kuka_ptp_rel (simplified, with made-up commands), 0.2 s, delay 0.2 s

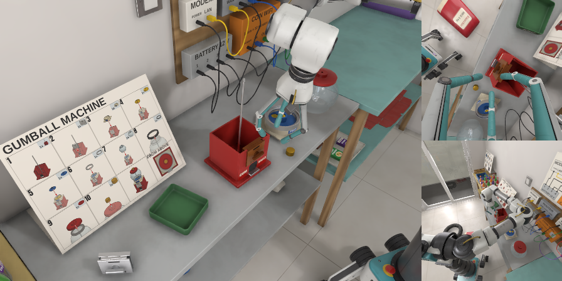R joints 95 58 -92 104 -100 95 -67, 508 -294 179, 8 -20 -98, 38 -90 21, 48, tips 0 -31 200, 26 15 200, -26 15 200. Torso joints 377. Base. Camera 910 318 802, -25 -69 -68, -94 34 0

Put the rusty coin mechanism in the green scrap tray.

PTP_REL {A1 -0.61, A2 0.90, A3 -0.09, A4 -2.35, A5 -0.61, A6 -1.11, A7 -3.09}
GRIP(41.9)
SET_thumb({thumb_x 0.0, thumb_y -4.7, thumb_z 2.0})
SET_index({index_x 5.7, index_y 3.8, index_z 2.0})
SET_middle({middle_x -6.9, middle_y 3.9, middle_z 2.0})
